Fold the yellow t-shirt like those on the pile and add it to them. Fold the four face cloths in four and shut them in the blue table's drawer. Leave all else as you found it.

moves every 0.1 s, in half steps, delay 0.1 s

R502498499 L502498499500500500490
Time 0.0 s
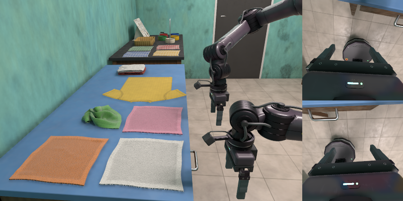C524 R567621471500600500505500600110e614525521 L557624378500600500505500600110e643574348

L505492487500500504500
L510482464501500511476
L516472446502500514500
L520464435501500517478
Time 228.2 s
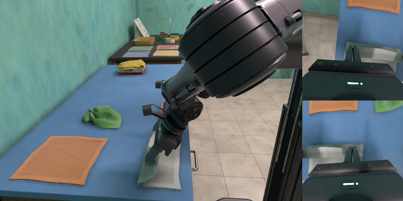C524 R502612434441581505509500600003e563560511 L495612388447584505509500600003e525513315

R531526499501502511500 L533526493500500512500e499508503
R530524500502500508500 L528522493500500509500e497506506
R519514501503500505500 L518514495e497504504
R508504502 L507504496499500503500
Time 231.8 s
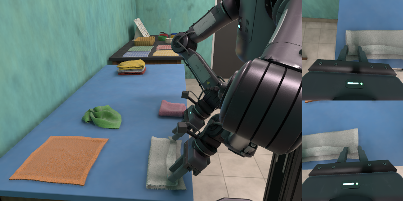C524 R518618437436576506508499600032e539545506 L511620384440580509518502598032e538526309

R501466531498496480500 L506466519497516486504e544472460
R497474536498496485500 L503470519497514486500
R495480532498496488500 L499476519498514488500
R493482529498496488500 L495480516496514489500
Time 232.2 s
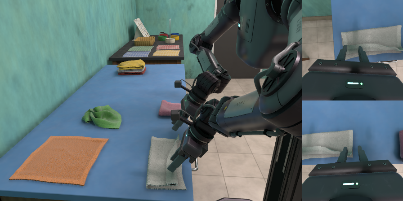C524 R518612444446584503505500600032e565552524 L511613389450585514529501596036e544522303

R491484530500496488500 L495484516496512489500
R491486530500496488500 L495486516496510489500
R491488530499498489500 L495490516497510490500
R492492532499500489500 L494490515497510490503
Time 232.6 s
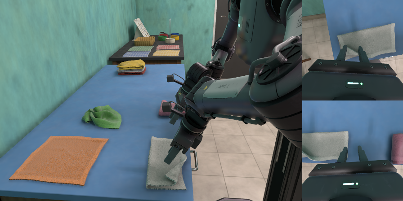C524 R516609450455589501501499600032e592559522 L509610392457589516537501593036e541522305

R495494523501500493500 L497492511498508492500
R498498513
L501500502
R501498502
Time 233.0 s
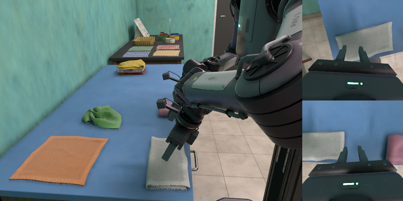C524 R515609453458591501501499600032e600562517 L509609394461591516540500592039e538523307

hold
hold
R499498503 L503500501500502500500
R492498514 L503500510497508499500
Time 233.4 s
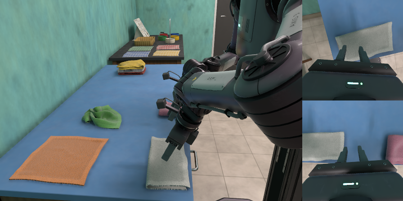C524 R515609453458591501501499600032e600562517 L509609394461591517540500591039e538523307

R482498530499500498500 L502500520497514499500
R476498543498502497500 L504500528496518497500
R472496552 L506500531496520497500
R467494560501502497500 L506500536496522497500
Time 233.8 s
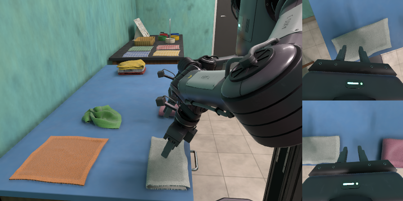C524 R509608462459591501502500600032e612566502 L509609399465592519552502585039e534525311

R464496563501502497500 L502500537494526497500
R462496567501504497500 L503502539494528497500
R460496568500504496500 L505504543494528497500
R462494567 L506504544495530496500e465506540
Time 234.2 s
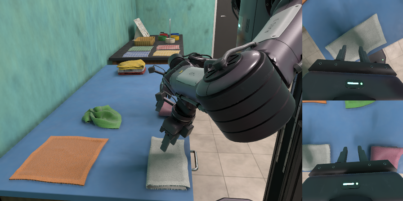C524 R501608476462593501504500600032e611571481 L510610408472593521568504573039e528528318

R464494563501502497500 L504504544495532496500
R467494560501502497500 L506506544494532497500
R471496555501502497500 L507508546494532497500
R473496547499504498500 L506510544494532497500
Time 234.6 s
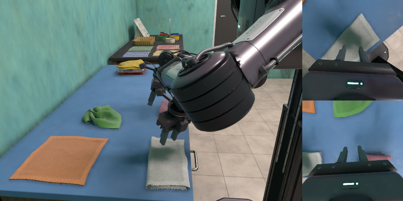C524 R493607489465594502505500600032e600573472 L511612418480595523584504554039e521529328

R479496537499502498500 L504512544494532497500
R489496522 L505512543494532497500
L504512541494532497500
L505514538495530496500
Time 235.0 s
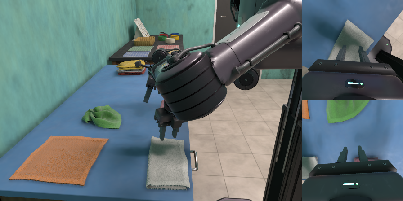C524 R490607495466594501506501600032e594574470 L511615427488597522595504531039e516531339

L504516537495530496500e481498549
L503516535494528497500
L501516531495526498500
L504516528496524497500
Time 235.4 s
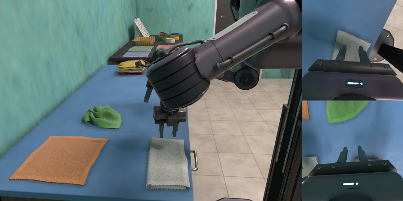C524 R490607495465594501506501600032e595574470 L512619435496598520600502510039e512531350

L502514524496522497500
L502514520496518497500
L502512515497516499500
L502506508499510498500
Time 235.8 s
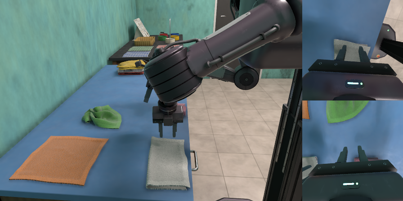C524 R490607495465594501506501600032e595574471 L512622440500598517600501495039e511532357

hold
hold
hold
hold
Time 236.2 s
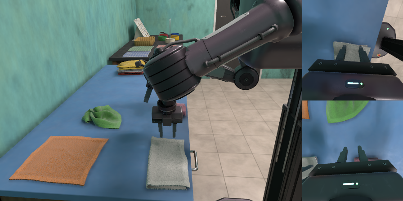C524 R490607495465594501506501600032e595574470 L512622440501598517600500493039e511532358

hold
L501500497
R501498497
hold
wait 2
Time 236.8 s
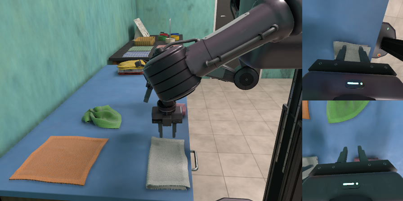C524 R490606495465594501506501600032e595574471 L512623440501598517600500493039e511532357

L502506499
L502516499
L503524501
L503526501
L502520499
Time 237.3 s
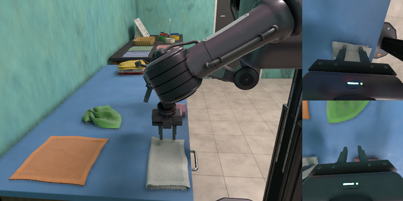C524 R490606495465594501506501600032e595574471 L512627440502598517600500493039e512534358

L502510499501500502497
L502504499
L502502499
L502504499500500500496
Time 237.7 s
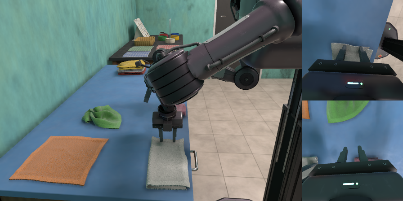C524 R490606494465594501506501600032e595574471 L512628440501598518600500493039e512534358

L502504499500500500508
hold
hold
hold
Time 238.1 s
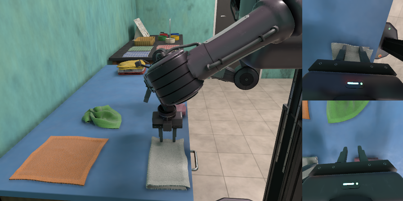C524 R490606495465594501506501600032e594574471 L512628440501598518600500493037e512534358

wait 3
L502506499500500500493
hold
L502504499
L502504499500500500504
hold
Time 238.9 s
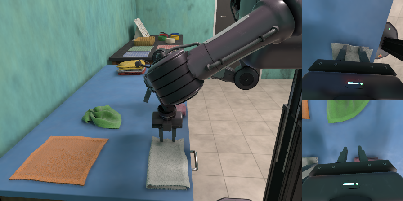C524 R490606495465594501506501600032e594574471 L512628440501598518600500493031e512534358

hold
L503504498500500500495
hold
L503506498500500500494
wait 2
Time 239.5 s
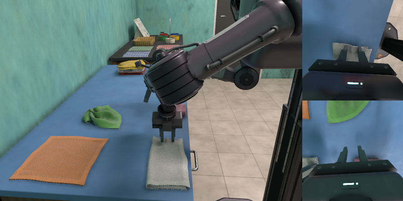C524 R490606495465594501506501600032e594574471 L512628440501598518600500493026e512534358

L503504496
L503504496500500500494
L503506496
hold
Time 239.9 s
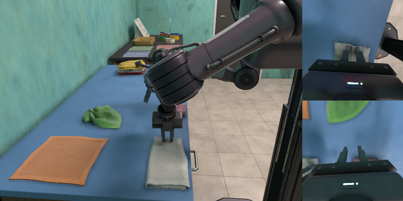C524 R490606495465594501506501600032e594574471 L512628440501598518600500493020e512534358

hold
L503506498499500498494
hold
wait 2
L501504497500500500495
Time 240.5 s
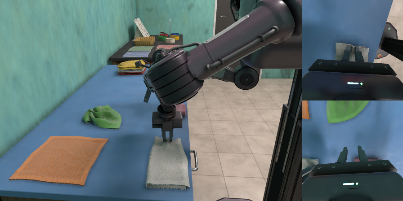C524 R490606495465594501506501600032e594574471 L512628440501598518600500493015e512534358

hold
L503506498
hold
L503504496498498501496
hold
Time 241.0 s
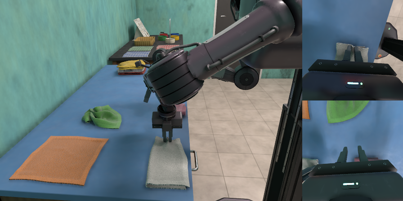C524 R490606495465594501506501600032e594574471 L512628440501598518600500493006e512534358

L502506499500500500500
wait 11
L503504496
hold
hold
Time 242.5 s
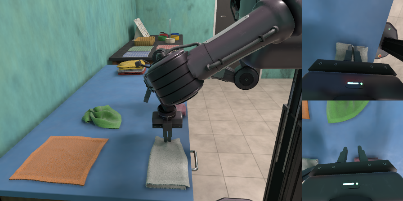C524 R490606495465594501506501600032e594574471 L512628440501598517600500494005e512534358

hold
L502506499
hold
hold
hold
hold
L503504496
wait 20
L502506499
hold
hold
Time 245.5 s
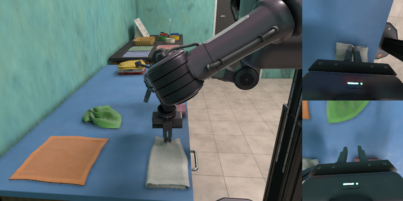C524 R490606495465594501506501600032e594574471 L512628440501598517600500494005e512534358

L501504497
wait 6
L503506498
hold
hold
L501504497
hold
hold
hold
hold
L502494492503500501500
L500490484504500500500
